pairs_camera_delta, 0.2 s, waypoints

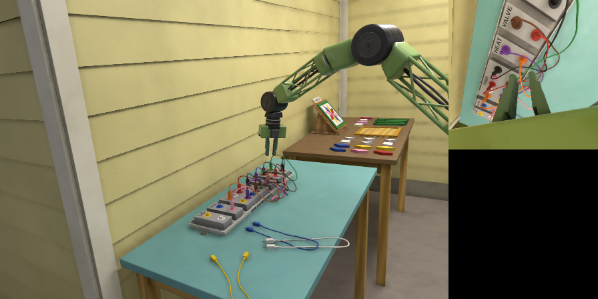R 205 29 1455, -3 96 27, 99 -2 17, 22. Base. Camera 1400, -8 -96 -26

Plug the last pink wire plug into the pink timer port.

position x=+11 y=+2 z=-19 rotation rx=+8.5 ry=-7.3 rz=-0.6 | base forward=+0 left=+0 turn_left=+0.0
